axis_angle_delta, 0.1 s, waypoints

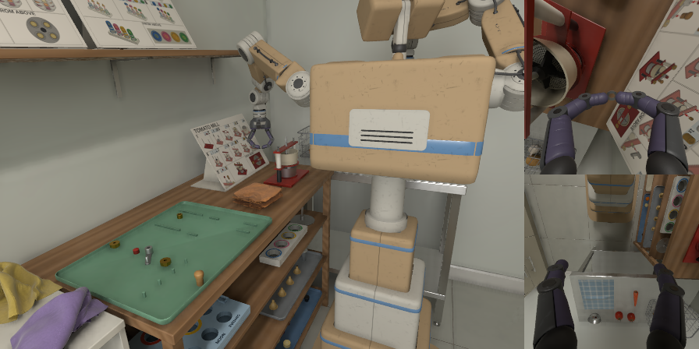R 284 14 329, 0 0 -100, 0 100 0, 126, tips 0 -74 146, 0 74 147. L 283 593 138, -1 1 -100, -43 90 1, 9, tips 0 13 129, 0 -12 130. Base. Camera -994 -112 518, 83 46 -33, 47 -88 -5

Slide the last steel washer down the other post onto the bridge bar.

right position: -0.1 0.0 0.0; rotation: 0.99 0.07 0.07 0.1; thumb: 0.0 0.0 0.0; index: 0.0 0.0 0.0
left position: 2.8 -1.2 1.2; rotation: -0.01 -0.01 -1.00 4.4; gripper: 0.0; thumb: 0.0 -0.2 -0.1; index: 0.0 0.4 -0.2
base: 0.1 0.0 0.0
